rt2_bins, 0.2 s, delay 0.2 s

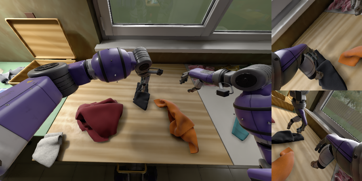R 471 -263 932, 16 8 -98, 87 46 18, 40, tips 15 19 124, 21 74 126, 4 74 125, -12 75 122. L 513 -52 870, -26 8 -96, -91 30 27, 50, tips 15 -14 124, 21 -79 126, 4 -80 125, -12 -80 121. Base. Head 0 53. Camera 165 0 1293, 61 0 -79, 0 -100 0

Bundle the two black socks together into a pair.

0 128 128 128 128 128 128 148 128 128 128 128 128 128 128 128 128 128 128 128 119 130 129 122 112 128 122 128 128 128 128 128 128 128 128 128 128 128 128 128 128 128 128 128
